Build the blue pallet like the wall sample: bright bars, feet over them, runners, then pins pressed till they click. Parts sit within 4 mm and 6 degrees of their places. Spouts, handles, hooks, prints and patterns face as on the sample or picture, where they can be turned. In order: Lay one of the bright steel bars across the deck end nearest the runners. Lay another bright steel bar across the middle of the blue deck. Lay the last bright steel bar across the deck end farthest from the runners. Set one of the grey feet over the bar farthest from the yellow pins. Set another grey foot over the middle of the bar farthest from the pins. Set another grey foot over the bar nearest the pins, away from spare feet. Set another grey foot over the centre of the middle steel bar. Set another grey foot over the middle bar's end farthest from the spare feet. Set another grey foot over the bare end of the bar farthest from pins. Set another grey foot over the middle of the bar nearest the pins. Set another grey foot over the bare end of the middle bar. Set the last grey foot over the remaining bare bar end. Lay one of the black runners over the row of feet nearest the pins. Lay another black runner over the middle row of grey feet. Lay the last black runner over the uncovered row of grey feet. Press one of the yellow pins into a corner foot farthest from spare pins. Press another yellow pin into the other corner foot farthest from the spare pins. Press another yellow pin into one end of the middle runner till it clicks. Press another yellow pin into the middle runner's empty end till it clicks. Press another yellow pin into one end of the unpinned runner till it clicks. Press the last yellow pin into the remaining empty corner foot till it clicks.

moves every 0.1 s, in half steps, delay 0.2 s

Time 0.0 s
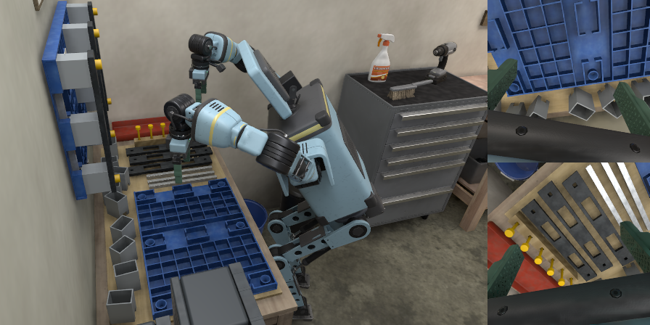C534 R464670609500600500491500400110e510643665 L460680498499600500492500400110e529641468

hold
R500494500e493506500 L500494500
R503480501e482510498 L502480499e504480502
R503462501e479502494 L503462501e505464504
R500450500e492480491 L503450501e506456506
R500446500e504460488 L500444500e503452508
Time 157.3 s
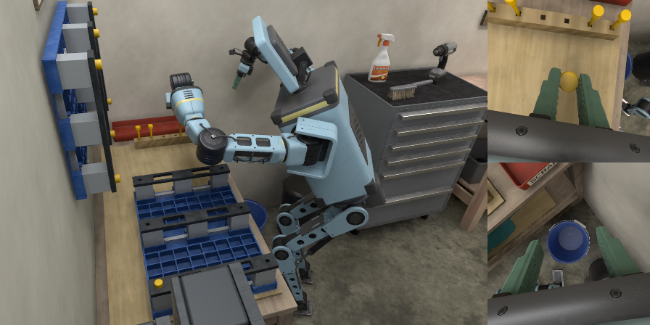C534 R498693701463593504511500599061e578668741 L442689610487586549597502523020e481670517

L534482400499524498500e531502424
L534482400499524498500e535506426
L536484399501524497500e539504428
L536482399499524498500
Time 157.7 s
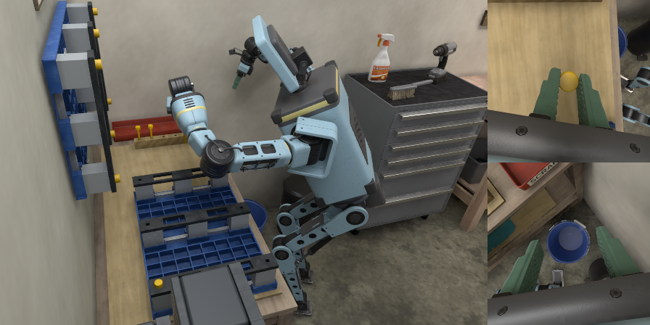C534 R498693701463593504511500599061e578668741 L450683586497587550600501504020e487670499

L532488404499522498500
L529494413499520498500
L520498436500514500500
L510500469
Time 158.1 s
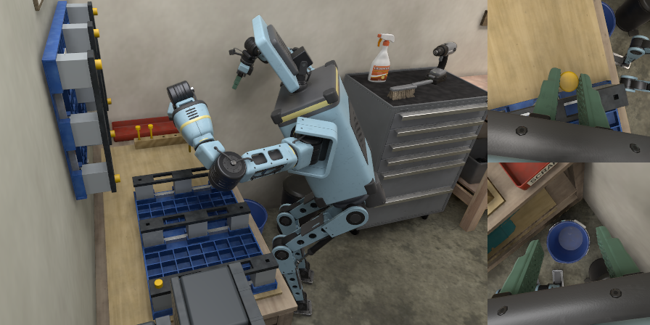C534 R498693701463593504511500599061e579667740 L458680564506587549599501487020e496671485

L504500495499502498500
L499500503
hold
B500501503
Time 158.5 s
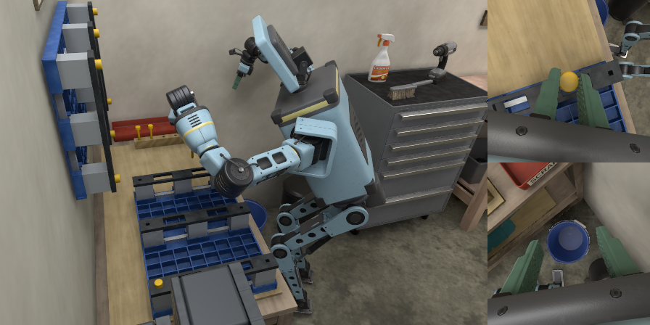C534 R498693701463593504511500599061e579667740 L461680556510587549598500480020e500672480

B499504511
B498509523
B497514536
B496518547
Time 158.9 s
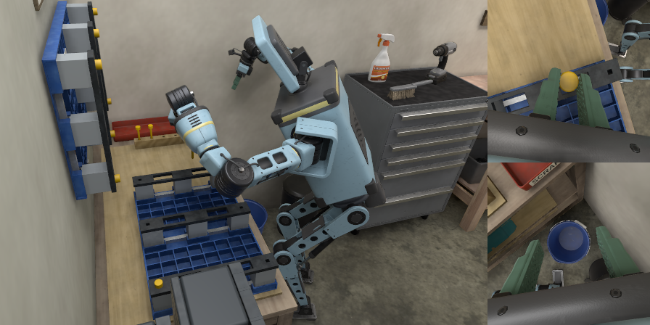C534 R497693700463593504510500600061e576667740 L461680554509587549598500481020e501672478

B495522557
B494525564
B493526570
B493527574
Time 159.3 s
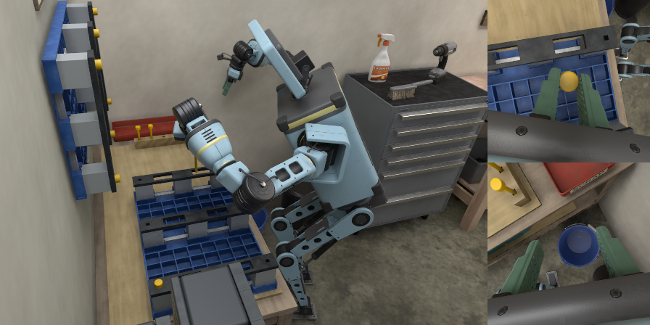C534 R484693678463593498496500600061e557667728 L468680529502587550600500495020e518672459

B493528576
B493529575
B493528573
L502500499 B493526569
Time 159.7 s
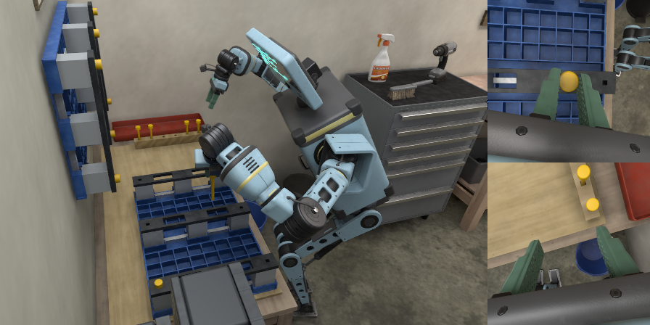C534 R469693639464593490474500597061e529667705 L486680490491587549598500517020e550672433

B494523562
B495520554
B496516544
B497512534
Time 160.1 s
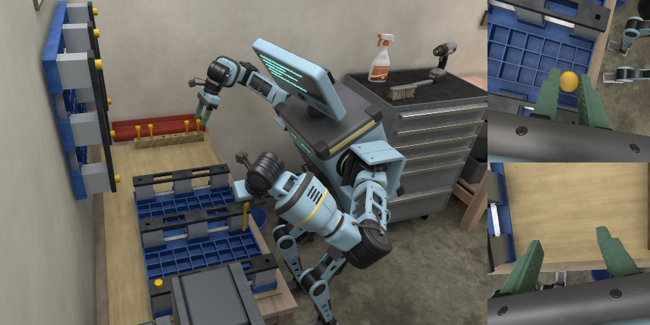C534 R463693603467593484456500590061e508667676 L508680460482587547593500536020e586672416

B498508521
B499504509
hold
hold
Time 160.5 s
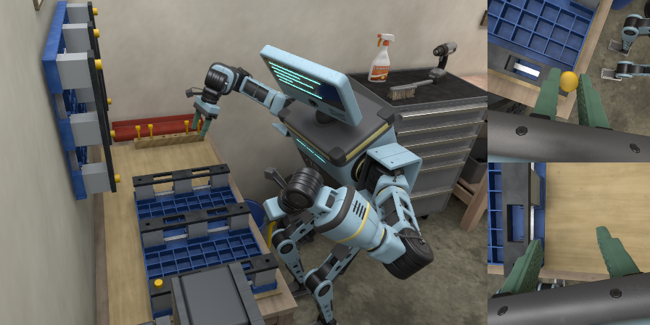C534 R463693579469593480445500584061e500667661 L527680443476587544588500547020e605672410

hold
hold
hold
L500522500
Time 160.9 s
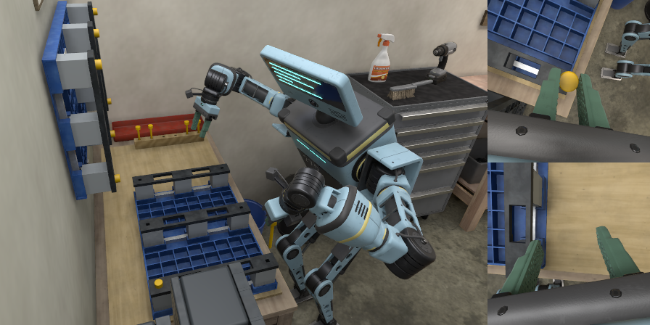C534 R463693579469593479445500584061e500667661 L527680443476587544588500548020e606672410

L497542499
L499548498
L499540498501500502500
L500522500
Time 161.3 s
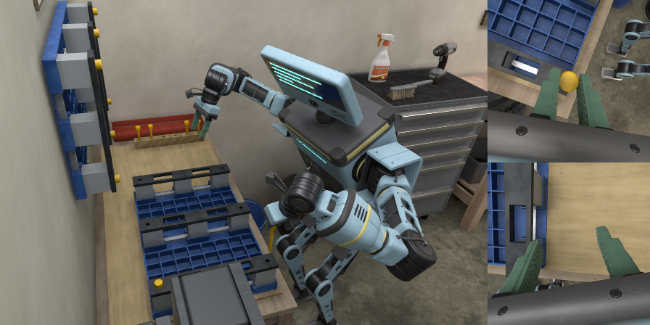C534 R463693579469593479445500583061e500667661 L527684443476587544588500548020e607674410

L500506500
hold
hold
hold
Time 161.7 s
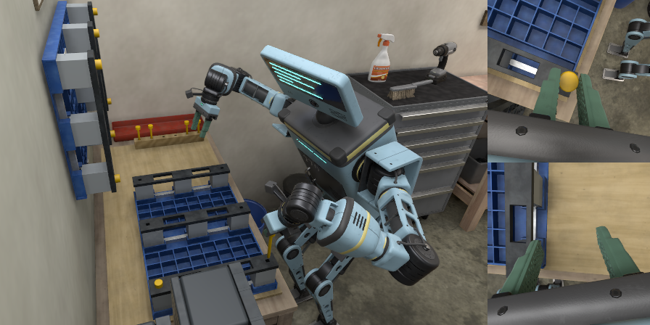C534 R463693579469593479445500583061e500667660 L527690443476586544588500548020e609676409

L500510500
L500518500
L500522500
L500518500
L500512500
